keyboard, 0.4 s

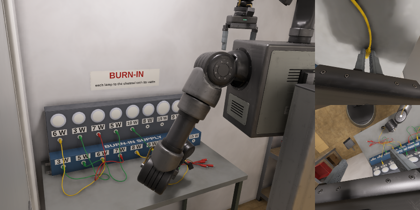R 330 78 1016, 0 100 0, -97 0 -23, 110. L 51 697 955, -44 90 1, -2 0 -100, 12. Base. Camera 712, 2 32 95, 100 -5 0

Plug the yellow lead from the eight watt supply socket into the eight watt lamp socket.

L> r15 w5 e1 x11
